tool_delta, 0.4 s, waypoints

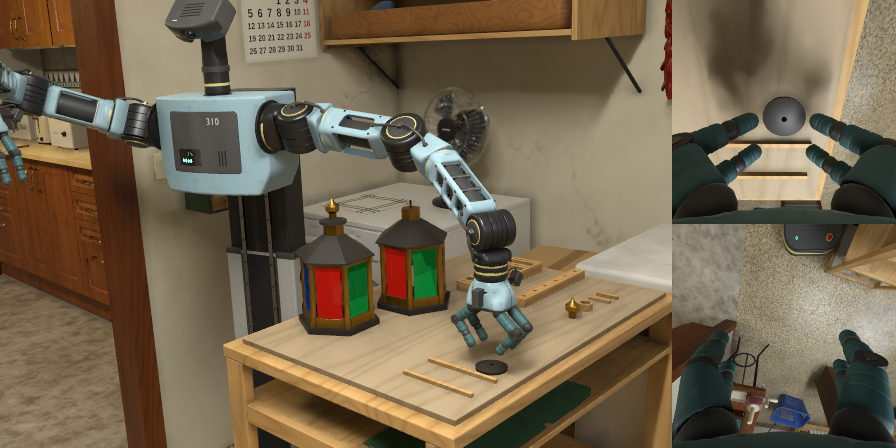R -707 242 1557, 0 100 0, 87 0 -49, 112, tips 19 -66 131, 19 66 131, -19 66 131, -19 -66 131. L 248 566 1310, 0 100 0, 70 0 -72, 46, tips 19 31 115, 19 -31 115, -19 -31 115, -19 31 115. Base. Camera 616, -1 24 97, 100 6 0

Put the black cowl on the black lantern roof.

R500500500500500500500 L497499543500500500499t500500500i500500500m500499501r500500500 B500500500
